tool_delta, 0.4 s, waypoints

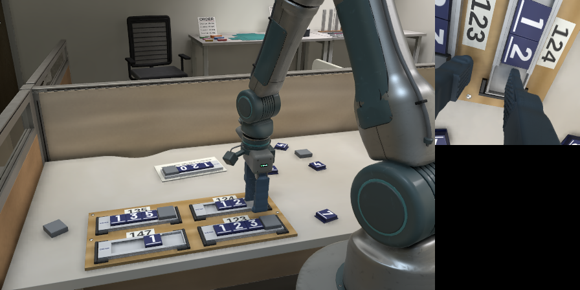R 85 497 871, -2 100 8, -25 -9 96, 44. Base. Camera 532, 0 38 93, 100 0 0

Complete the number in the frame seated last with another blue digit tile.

R459529470498501497500 B500500500
